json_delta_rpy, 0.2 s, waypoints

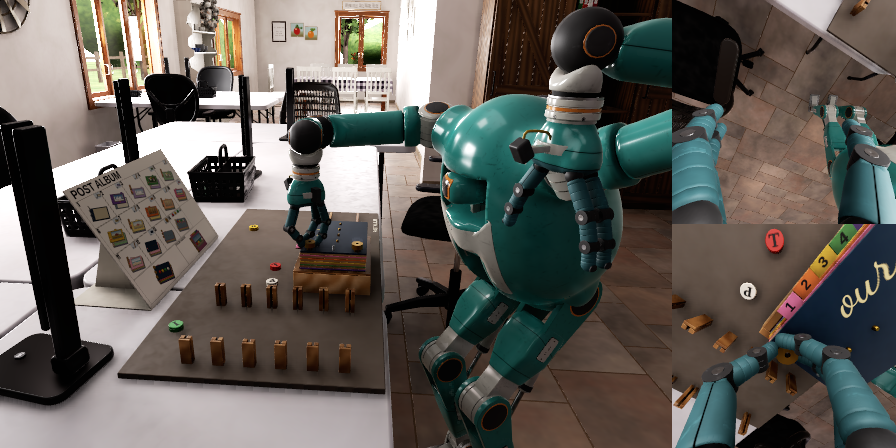R 501 -76 871, 0 0 -100, -95 -32 0, 6, tips 0 -14 143, 12 -1 141, -12 20 146. L 320 423 1053, 0 0 -100, 0 -100 0, 126, tips 0 75 145, 12 -74 147, -12 -74 147. Base. Camera 776 846 1275, -33 -88 -35, -94 35 1

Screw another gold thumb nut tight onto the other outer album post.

{"right": {"position": {"x": -1.5, "y": 1.4, "z": 0.3}, "rotation": {"roll": 0.1, "pitch": 0.0, "yaw": -2.4}, "grip": 0.01, "thumb": {"thumb_x": 0.0, "thumb_y": 27.5, "thumb_z": -15.8}, "index": {"index_x": 0.0, "index_y": 1.1, "index_z": 1.0}, "middle": {"middle_x": 0.0, "middle_y": -34.1, "middle_z": -17.1}}, "left": {"position": {"x": -1.0, "y": 0.0, "z": -0.5}, "rotation": {"roll": 0.0, "pitch": 0.0, "yaw": 0.1}}, "base": {"forward": 0.0, "left": -0.2, "turn_left": 0.0}}
